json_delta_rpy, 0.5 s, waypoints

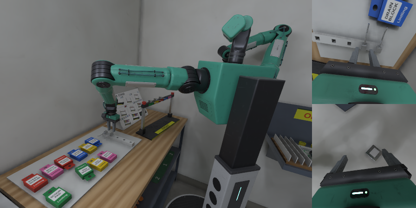R 362 -285 552, 25 -78 -58, 25 63 -74, 110. L 367 631 82, 1 0 -100, 62 78 0, 32. Base. Camera -608 605 608, 91 -27 -31, -25 -96 9

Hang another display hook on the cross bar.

{"right": {"position": {"x": 0.0, "y": 0.5, "z": 0.2}, "rotation": {"roll": 0.0, "pitch": -0.1, "yaw": 0.0}}, "left": {"position": {"x": 0.6, "y": -1.5, "z": -35.5}, "rotation": {"roll": -0.1, "pitch": 0.2, "yaw": -0.4}}}
